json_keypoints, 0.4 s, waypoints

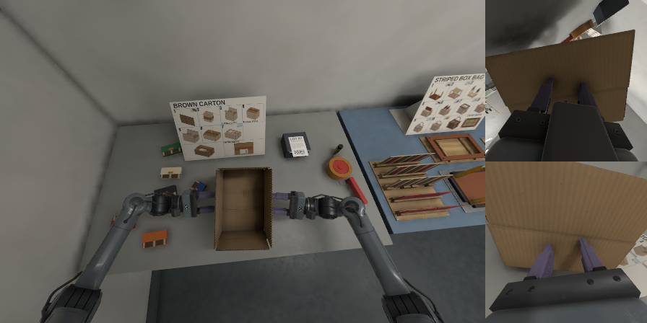R 389 -111 140, 13 99 -12, 73 -1 68, 50. L 394 104 140, 9 -99 -12, 73 -1 69, 50. Base. Head 0 63. Camera 223 0 823, 45 0 -89, 0 -100 0
{"right": {"points": [374.0, -228.8, 153.7, 363.4, -110.2, 115.6, 414.7, -111.0, 163.7]}, "left": {"points": [382.5, 222.8, 153.8, 419.1, 103.7, 163.9, 368.2, 104.5, 116.0]}, "base": [0.0, 0.0, 0.000], "head": [-0.001, 1.101]}

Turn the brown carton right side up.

{"right": {"points": [377.3, -222.4, 120.4, 358.0, -103.7, 86.5, 420.9, -105.3, 117.6]}, "left": {"points": [386.0, 216.8, 120.3, 424.1, 97.8, 117.3, 361.4, 99.0, 86.6]}, "base": [0.1, -0.1, 0.000]}
